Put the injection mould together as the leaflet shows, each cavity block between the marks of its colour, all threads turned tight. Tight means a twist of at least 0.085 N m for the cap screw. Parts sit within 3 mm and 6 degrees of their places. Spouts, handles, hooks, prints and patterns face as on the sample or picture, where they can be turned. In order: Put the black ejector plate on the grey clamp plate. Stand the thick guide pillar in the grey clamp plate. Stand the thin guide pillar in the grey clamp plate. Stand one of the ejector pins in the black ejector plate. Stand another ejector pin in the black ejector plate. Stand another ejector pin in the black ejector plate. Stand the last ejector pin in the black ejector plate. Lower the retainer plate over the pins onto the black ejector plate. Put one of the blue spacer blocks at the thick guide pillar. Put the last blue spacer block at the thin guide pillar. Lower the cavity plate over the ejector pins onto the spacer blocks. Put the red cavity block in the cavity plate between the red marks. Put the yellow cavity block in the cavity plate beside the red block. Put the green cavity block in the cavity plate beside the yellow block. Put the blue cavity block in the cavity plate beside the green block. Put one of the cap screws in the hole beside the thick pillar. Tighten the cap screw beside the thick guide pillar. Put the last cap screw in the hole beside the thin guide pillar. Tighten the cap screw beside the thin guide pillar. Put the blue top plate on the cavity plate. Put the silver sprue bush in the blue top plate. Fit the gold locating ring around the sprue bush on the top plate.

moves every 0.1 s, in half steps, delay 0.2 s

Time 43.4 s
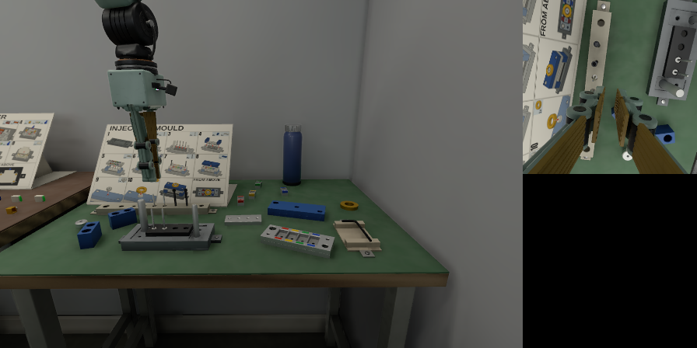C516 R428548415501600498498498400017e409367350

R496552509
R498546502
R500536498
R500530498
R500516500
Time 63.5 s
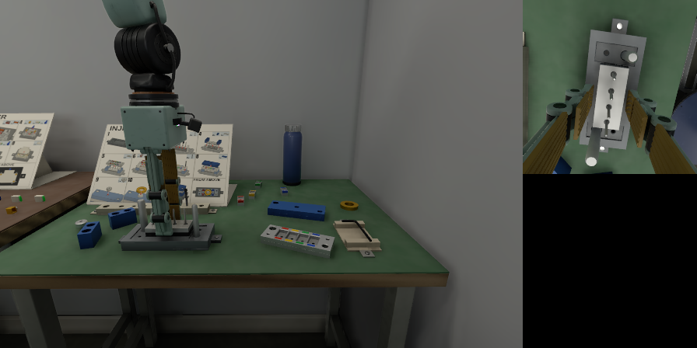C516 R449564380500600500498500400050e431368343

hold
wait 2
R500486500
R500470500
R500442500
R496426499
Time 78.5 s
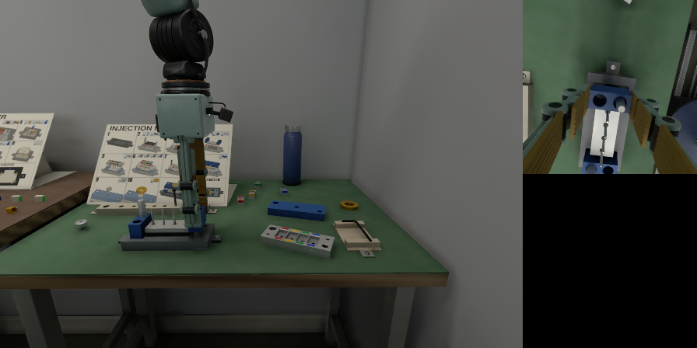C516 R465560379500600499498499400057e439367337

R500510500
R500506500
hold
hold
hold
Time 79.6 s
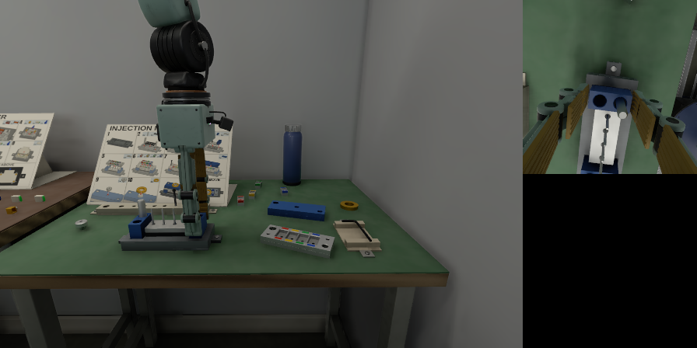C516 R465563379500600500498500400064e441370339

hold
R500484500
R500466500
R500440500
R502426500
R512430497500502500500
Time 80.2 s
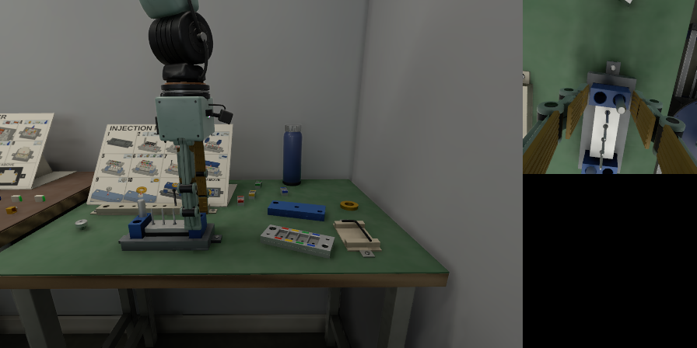C516 R465556379500600500498500400064e439365336

R530448497500508500506
R563474496498514502500
R590492492498518502500
R605508491498518500500
R605514491500518500500
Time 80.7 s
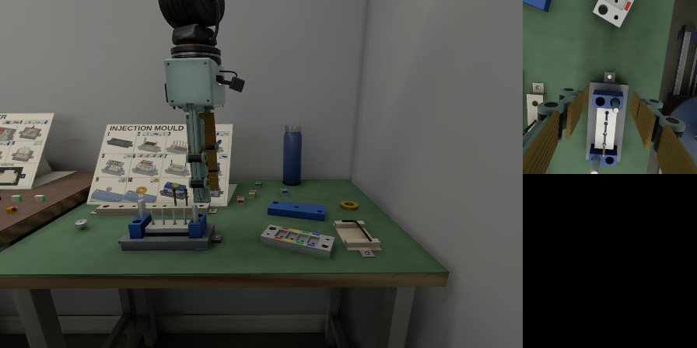C516 R477545378500600500489500401070e442360327

R605520491502518498500
R605528491501518496500
R603534492499518496500
R598540491499520496500
R587552493501520496500
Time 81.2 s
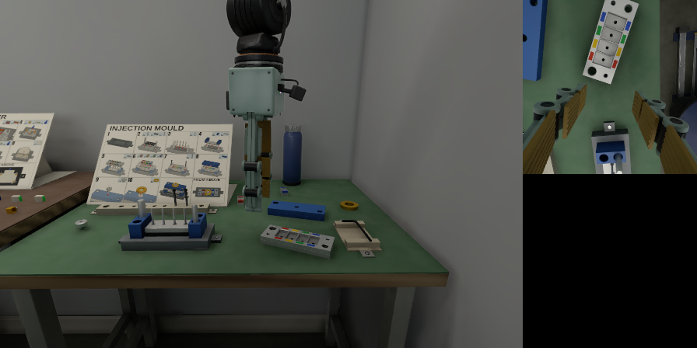C516 R502549376499600500475499403070e456367325

R571558495501518496500
R546554496501514496500
R522540497501510496500
R504520499
R498508500501502496500
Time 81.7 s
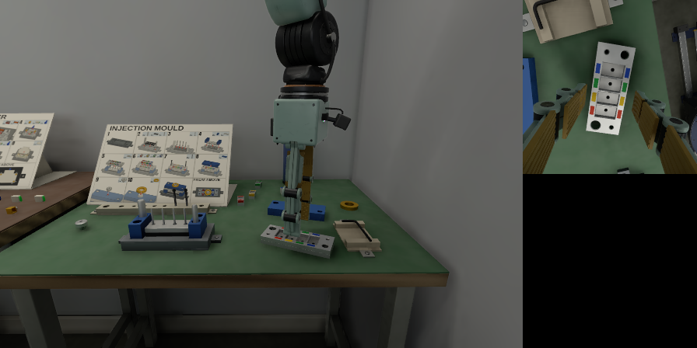C516 R521563375498600499459499409070e472383327

hold
hold
R498508502
R498516502
R498528502
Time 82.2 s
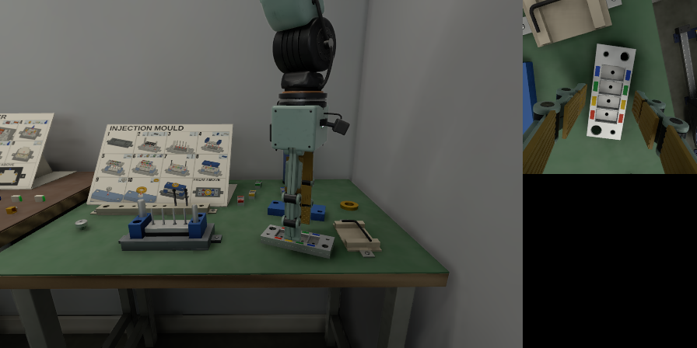C516 R520564375500600500458500409070e472383327

R500530500
R500524500
R500514500
R500506500
hold
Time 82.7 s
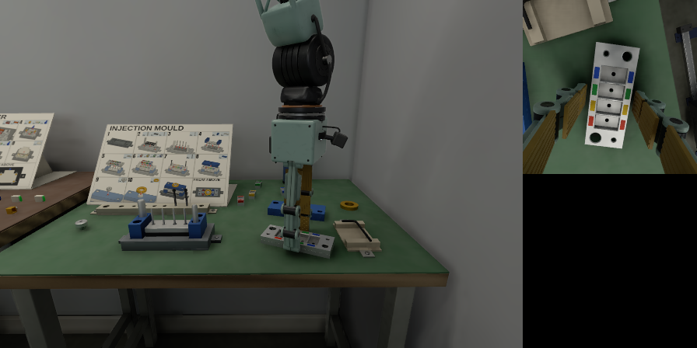C516 R520571375500600500458500409070e474387329

hold
R500500500500500500484
hold
hold
hold
hold
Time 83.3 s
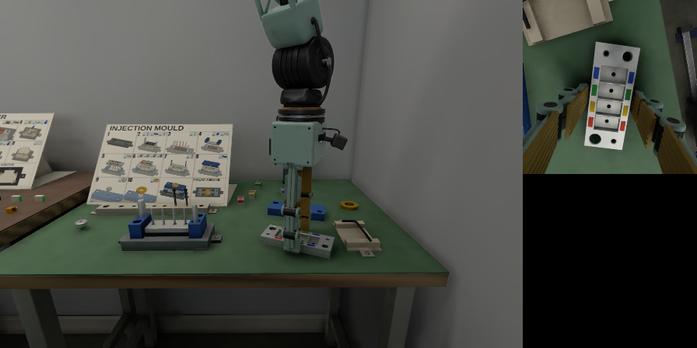C516 R520571375500600500458500409057e474388329

hold
R500498500500500500495
hold
hold
hold
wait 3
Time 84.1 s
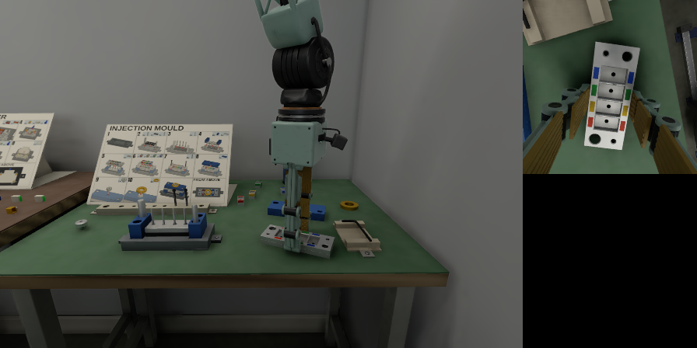C516 R520571375500600499458499409057e474388329

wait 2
R500482502500496500500
R498464500500494500500
R488434501500490500500
R472410502502488500500
R450404505500486500500
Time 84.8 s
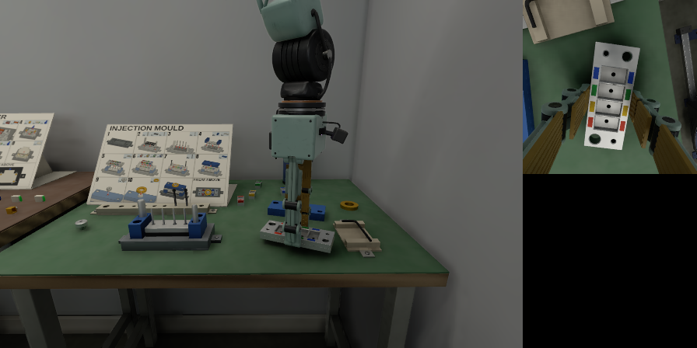C516 R519565375500600500462500407057e472383327

R429416505498486500500
R413440505498486500500
R403452505498486502500
R397464506498486502500
R393474507497486505500
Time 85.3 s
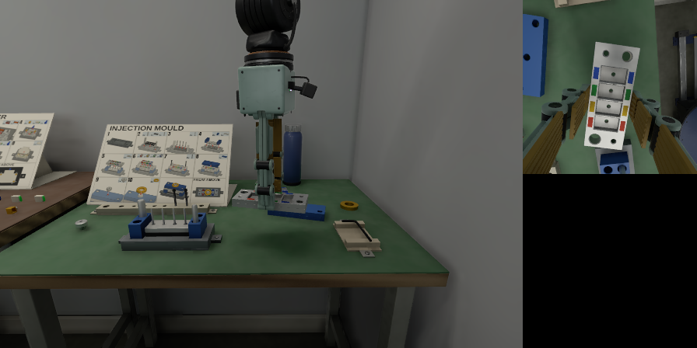C516 R500546376502600501474501403057e454365324

R391482508499486504500
R393488507499486504500
R391494506498486502500
R391500508498486502500
R395504507498486502500
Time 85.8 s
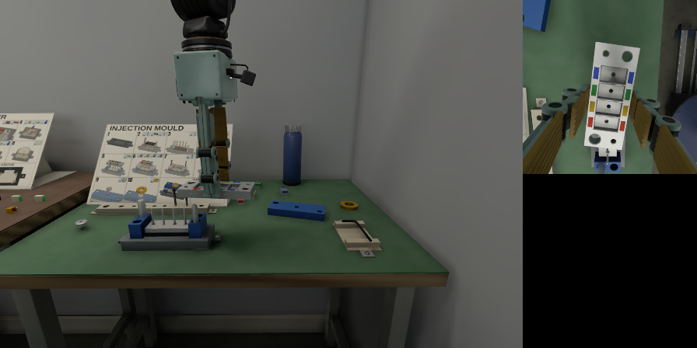C516 R475542378501600500486500401057e441358326

R405504505499486504500
R427506504499490504500
R454502504499492504500
R480500500
R496498499
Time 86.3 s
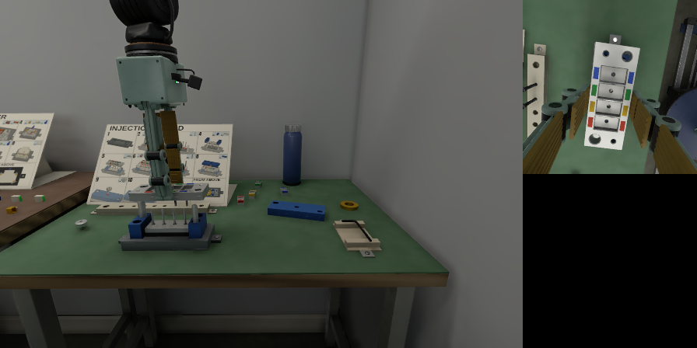C516 R450544380501600500498500400057e425355331

hold
hold
hold
hold
hold
R498498500
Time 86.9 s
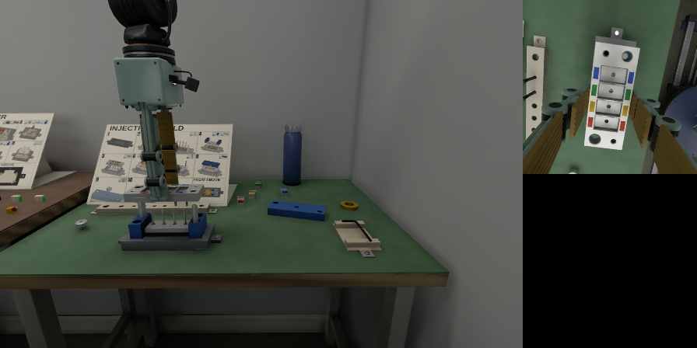C516 R450544380500600499499499400057e425355331

hold
hold
hold
R502504500
R502512498
R500516500
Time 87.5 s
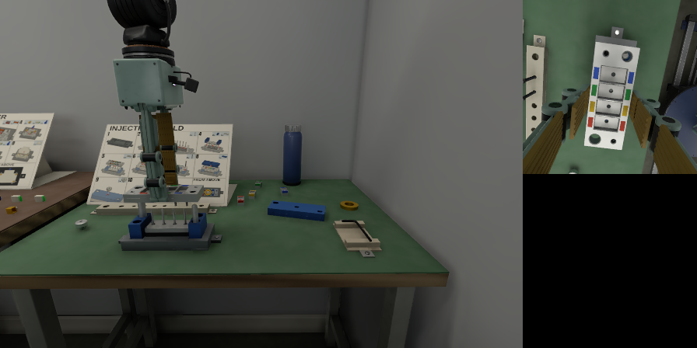C516 R449545380500600499499499400057e425355331

R498514498
R500514500
R500514500
R500514500
R500514500
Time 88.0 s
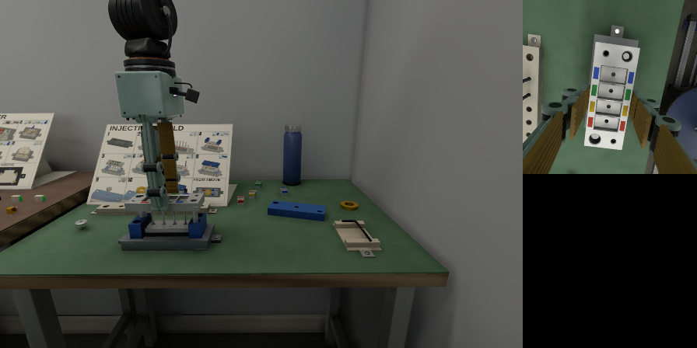C516 R449550380500600499499499400057e427359335

R500516500
R500516500
R500514500
R500510500
R500506498
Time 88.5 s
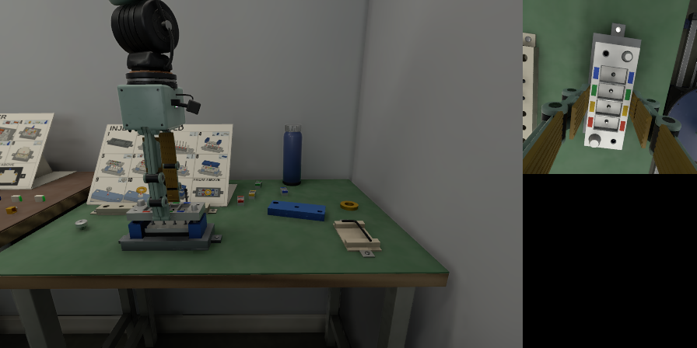C516 R449556380500600499499499400057e429363338

R500504498
R500502500
hold
hold
hold
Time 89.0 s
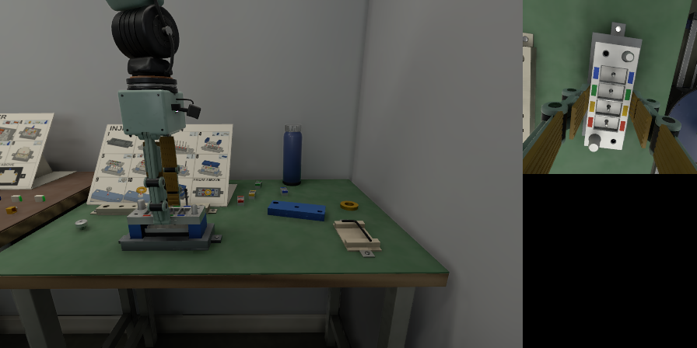C516 R449557380500600499499499400057e429364339

R500504500500500500510
R500502500500500500506
hold
R500498498
hold
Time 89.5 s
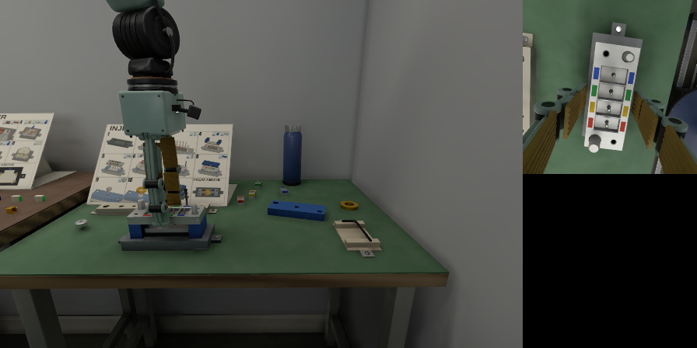C516 R450557380500600499498499400063e429364339

hold
hold
hold
R500484500
R502466502
R518448506
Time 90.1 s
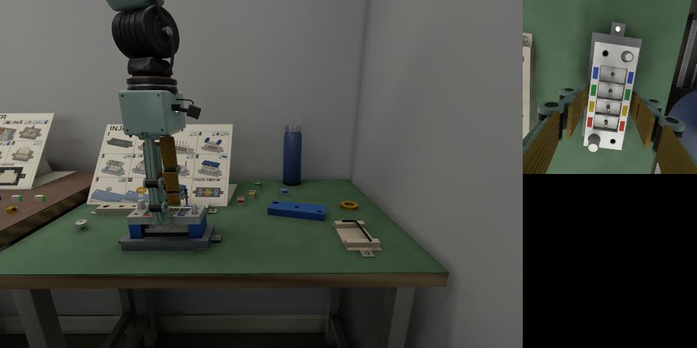C516 R450556380500600499499499400063e429363338

R538442516500498500482
R564448531
R584462545500496500500
R595480561
R591488570500498500500
